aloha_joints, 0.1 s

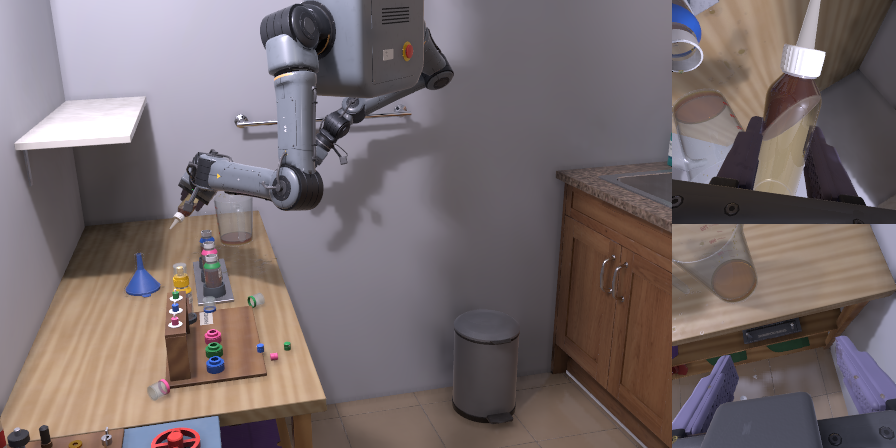R joints 0 65 -38 116 -25 -21 53, 404 -240 173, 48 43 -76, 67 -74 0, 94. L joints -16 15 -3 113 -31 -38 -31, 468 172 189, 70 -36 -62, 72 36 60, 39. Torso joints 656. Base. Camera -899 1491 717, 53 -79 -31, -84 -55 -3
[-0.278, 0.257, -0.052, 1.968, -0.544, -0.655, -0.542, 0.42, -0.004, 1.129, -0.665, 2.030, -0.429, -0.359, 0.921, 1.00, 0.656, 0.000, 0.000, 0.000]

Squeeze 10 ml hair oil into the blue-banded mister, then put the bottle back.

[-0.159, 0.362, -0.158, 1.898, -0.576, -0.771, -0.726, 0.40, -0.004, 1.129, -0.665, 2.029, -0.429, -0.358, 0.921, 1.00, 0.657, 0.000, 0.000, 0.000]
